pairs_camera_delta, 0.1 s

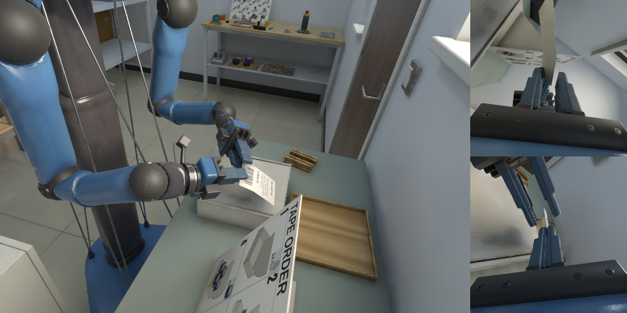R 13 44 679, 82 -2 57, 47 -55 -69, 0. L 19 19 708, 24 67 -70, 48 -71 -52, 24. Base. Camera 607, 7 -81 -59

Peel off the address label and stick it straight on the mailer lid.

R: position x=+0 y=+0 z=+0 rotation rx=+0.0 ry=+0.1 rz=-0.1 grip=-1 | L: position x=-3 y=-14 z=+17 rotation rx=+0.2 ry=-0.9 rz=+0.4 | base forward=+0 left=+0 turn_left=+0.0
